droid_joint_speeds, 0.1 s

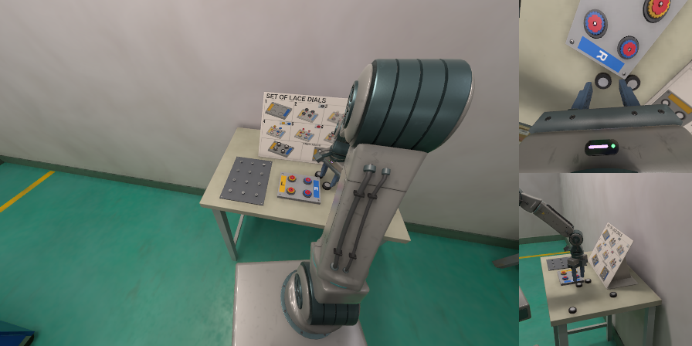R joints 3 14 -20 119 6 48 40, 441 -146 50, 0 -1 -100, 92 39 -1, 49. Torso joints 422. Base. Camera 2 147 582, 67 -3 -74, -4 -100 0

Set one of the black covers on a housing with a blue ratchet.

[0.06, 0.08, -0.02, 0.02, 0.11, -0.06, 0.10, 0.55, 0.000, 0.000, 0.000, 0.00]
